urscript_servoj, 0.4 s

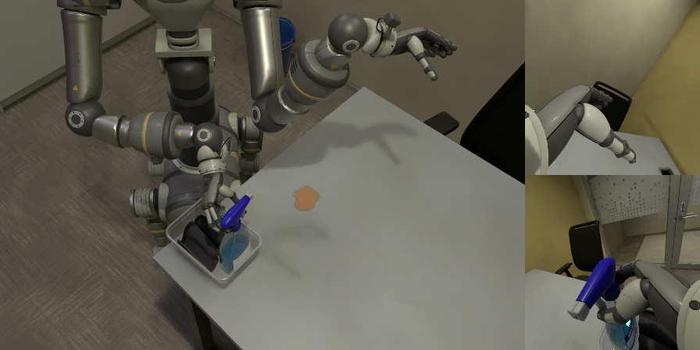R joints 40 12 -76 98 -21 -74 142, 530 120 195, 51 64 -57, 78 -63 0, 48, tips 11 11 104, 20 71 105, 5 71 105, -8 34 51, -18 33 46. L joints 46 1 30 126 109 85 -96, 396 536 528, 55 74 -38, 80 -60 0, 81, tips 13 10 103, 18 -89 104, 3 -89 105, -11 -90 102, -24 -88 86. Torso joints 311. Camera 1089 126 1119, -59 6 -80, 7 100 2
servoj([0.7048, 0.2020, -1.3302, 1.7116, -0.3583, -1.2908, 2.4749]) # right
rq_move(104) # right
set_thumb([0.011, 0.011, 0.104]) # right
set_index([0.020, 0.071, 0.105]) # right
set_middle([0.005, 0.071, 0.105]) # right
set_ring([-0.008, 0.034, 0.051]) # right
set_little([-0.018, 0.033, 0.046]) # right
servoj([0.7951, 0.0171, 0.5158, 2.1999, 1.9024, 1.4872, -1.6788]) # left
rq_move(0) # left
set_thumb([0.013, 0.010, 0.103]) # left
set_index([0.018, -0.089, 0.104]) # left
set_middle([0.003, -0.089, 0.105]) # left
set_ring([-0.011, -0.090, 0.102]) # left
set_little([-0.024, -0.088, 0.086]) # left
set_torso([0.311])

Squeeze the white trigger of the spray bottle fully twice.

servoj([0.7062, 0.2065, -1.3255, 1.7089, -0.3549, -1.2826, 2.4740]) # right
rq_move(151) # right
set_thumb([0.016, 0.042, 0.096]) # right
set_index([0.018, 0.055, 0.103]) # right
set_middle([0.004, 0.057, 0.102]) # right
set_ring([-0.008, 0.034, 0.049]) # right
set_little([-0.018, 0.033, 0.044]) # right
